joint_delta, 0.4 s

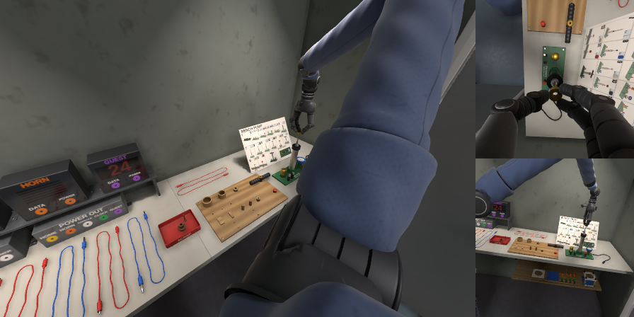R joints 8 133 -58 87 -45 44 101, 284 -1031 301, 0 0 -100, 93 -37 0, 13, tips 0 -20 176, 15 17 178, -15 14 177. Torso joints 655. Base. Head -57 33. Camera 100 -86 701, 45 -70 -55, -84 -54 0

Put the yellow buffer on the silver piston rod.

R502495498502502491501487t500504499i500495498m500497499
